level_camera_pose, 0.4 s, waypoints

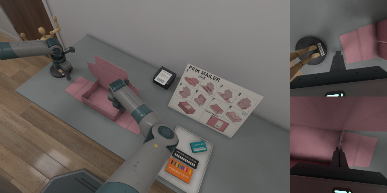R -53 896 464, 4 100 5, 86 -1 -51, 2. L -409 884 679, 1 100 0, 78 0 -62, 0. Base. Camera 918, 8 84 54, 100 -10 0
R487724366504600505586499449002 L398721420501600500578500438000 B500500500

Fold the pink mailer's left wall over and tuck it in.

R487727366508600503586495449000 L399727419500600500578500438000
